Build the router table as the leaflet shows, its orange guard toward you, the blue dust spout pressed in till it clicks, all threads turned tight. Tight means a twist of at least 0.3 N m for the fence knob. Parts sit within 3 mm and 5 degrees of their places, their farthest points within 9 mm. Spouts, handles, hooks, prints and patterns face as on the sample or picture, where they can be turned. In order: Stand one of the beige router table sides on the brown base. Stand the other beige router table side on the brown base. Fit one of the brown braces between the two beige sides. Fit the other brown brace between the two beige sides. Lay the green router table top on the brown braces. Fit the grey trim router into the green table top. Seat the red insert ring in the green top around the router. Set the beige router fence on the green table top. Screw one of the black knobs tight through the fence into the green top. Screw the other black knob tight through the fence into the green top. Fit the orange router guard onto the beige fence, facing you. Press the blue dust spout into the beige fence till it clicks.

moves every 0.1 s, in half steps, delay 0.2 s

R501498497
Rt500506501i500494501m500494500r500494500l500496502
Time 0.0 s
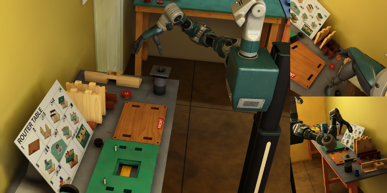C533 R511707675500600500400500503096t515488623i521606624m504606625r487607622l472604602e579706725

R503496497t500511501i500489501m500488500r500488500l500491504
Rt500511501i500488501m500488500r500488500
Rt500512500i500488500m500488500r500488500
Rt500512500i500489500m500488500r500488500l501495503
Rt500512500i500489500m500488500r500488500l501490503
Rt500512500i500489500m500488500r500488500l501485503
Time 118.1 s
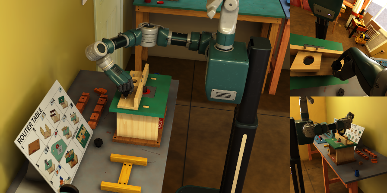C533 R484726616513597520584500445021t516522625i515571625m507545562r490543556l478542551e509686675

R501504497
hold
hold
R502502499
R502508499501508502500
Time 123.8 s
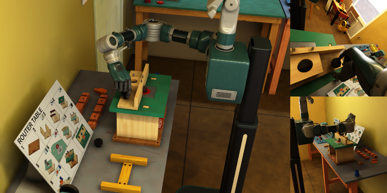C533 R480728617499600500558501418030t515517624i514581626m507543574r490541566l478539559e514689696

R485498540i501492500
R502500546i502492500
R520500544i502494500
R537500532
R546500519i501501500e518498536
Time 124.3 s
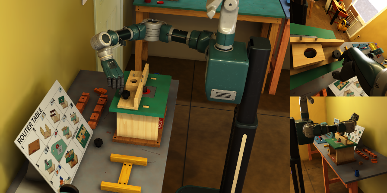C533 R475728625499600500557501418026t515517624i514573625m507543574r490541566l478539559e516689701

R545500496i500503501
R541500477i500504501
R528502462
R513500456
R496500455i499502500
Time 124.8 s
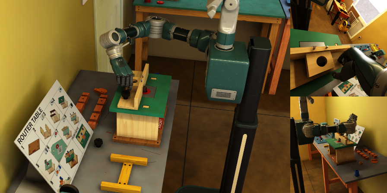C533 R485728626499600500557501418027t515517624i515575626m507543574r490541566l478539559e519689705

R483500459
R486500469i498501499
R498500480
R505500490i499498499e499496498
Ri500499500e499492498
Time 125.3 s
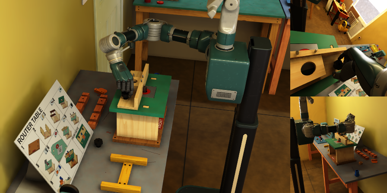C533 R484729617499600500558501418028t515517624i515577625m507543574r490541566l478539559e515689699

hold
hold
R495498504
R490498507
R478498505
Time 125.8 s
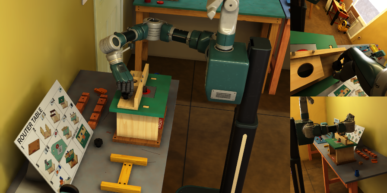C533 R484729617499600500558501418028t515517624i514577625m507543574r490541566l478539559e515688699

R468500498i501497500
R461502502500500500500i501494500
R462502512i501492500
R473500527i501491500
R487500538i501491500
